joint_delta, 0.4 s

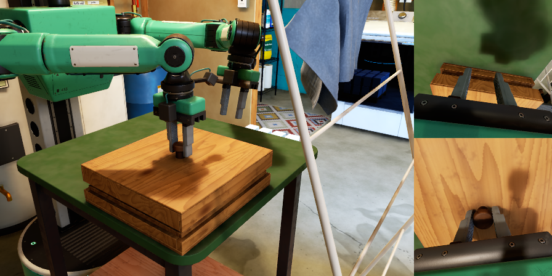R joints 95 23 -95 62 -85 89 -51, 753 -169 112, 1 0 -100, 100 0 1, 31. L joints 89 21 -81 68 96 -87 -43, 722 72 125, -1 -26 -97, 100 1 -1, 40. Torso joints 548. Base. Camera 1243 -689 435, -58 72 -39, 78 62 -1

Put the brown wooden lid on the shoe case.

R497503499504498497501469 B500500500
